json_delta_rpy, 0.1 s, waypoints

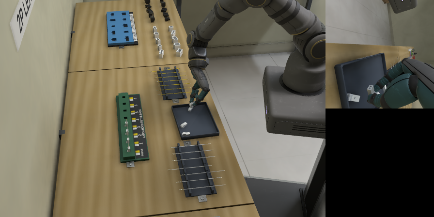R 416 53 847, 36 30 -88, -63 78 1, 1, tips 13 29 105, 14 47 106, 5 37 58. Base. Camera 364 1084 1647, 12 -77 -63, -99 -16 0

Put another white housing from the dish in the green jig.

{"arm": {"position": {"x": 31.8, "y": 9.7, "z": 0.9}, "rotation": {"roll": -11.9, "pitch": 14.1, "yaw": -24.1}, "thumb": {"thumb_x": 0.7, "thumb_y": 4.9, "thumb_z": -1.2}, "index": {"index_x": 0.7, "index_y": -4.6, "index_z": -1.3}, "middle": {"middle_x": 0.0, "middle_y": 0.0, "middle_z": 0.8}}, "base": {"forward": 0.6, "left": -0.2, "turn_left": 0.0}}
